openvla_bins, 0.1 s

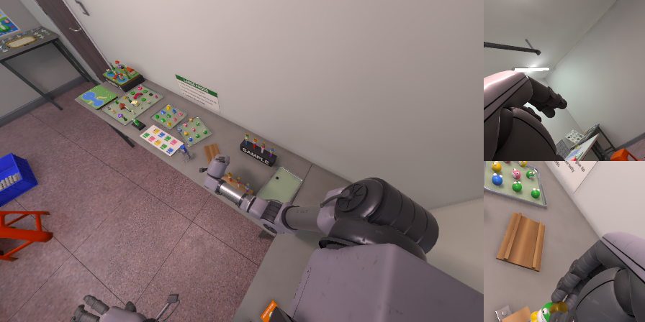R -121 38 924, -1 51 86, 1 -86 51, 8, tips 14 35 124, 21 57 126, 5 57 125, -12 43 56, -28 40 51. L -378 407 457, -77 14 62, 58 56 59, 96, tips 15 12 123, 26 -105 124, 5 -106 125, -16 -106 122, -40 -102 103. Base. Camera 983, 0 -50 -87

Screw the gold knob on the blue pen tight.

128 128 128 129 147 162 0 128 128 128 128 128 128 128 128 128 128 128 128 128 128 128 128 128 128 128 128 128 255 128 128 128 128 128 128 128 128 128 128 128 128 128 128 128 128 128 128
